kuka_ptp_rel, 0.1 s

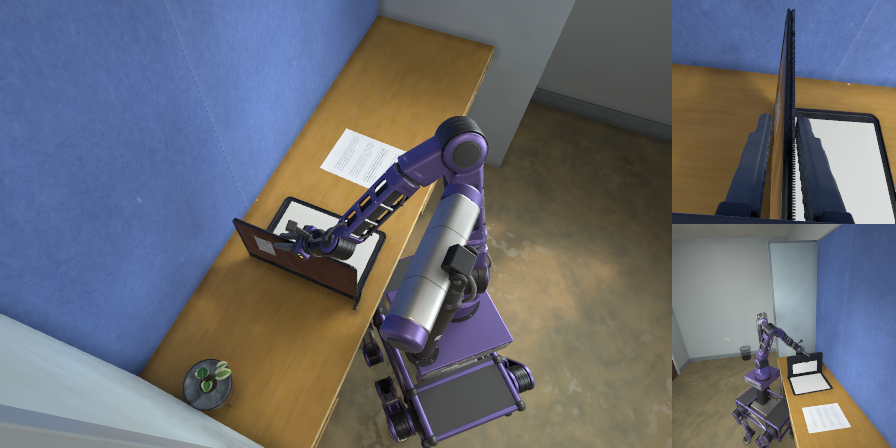R joints 13 24 88 137 -106 42 -71, 289 402 999, 57 51 -64, 69 -72 5, 21. Torso joints 62. Camera -310 402 2100, 47 -13 -87, -33 -94 -4

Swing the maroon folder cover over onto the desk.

PTP_REL {A1 -8.73, A2 1.53, A3 -4.26, A4 -2.00, A5 2.28, A6 5.83, A7 -2.13}
